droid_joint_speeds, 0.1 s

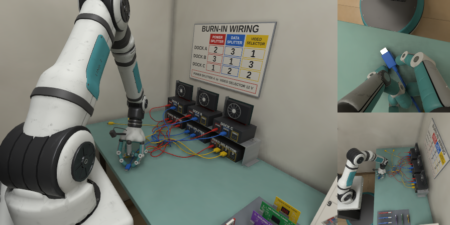R joints -46 36 111 0 57 -1, 330 278 813, -30 -30 -91, 63 65 -42, 39, tips 0 28 100, 18 -5 147, 16 22 108, -16 22 108, -18 -6 147. Torso joints 633. Base. Camera 51 -343 1305, 56 75 -36, 81 -58 6

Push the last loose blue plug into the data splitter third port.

[0.00, 0.00, 0.00, 0.00, 0.00, 0.00, 0.76, 0.000, 0.000, 0.000, -0.065, 0.024, -0.045, 0.000, 0.000, 0.000, 0.000, 0.000, 0.000, 0.055, 0.019, -0.030, 0.000, 0.000, 0.000, 0.00]
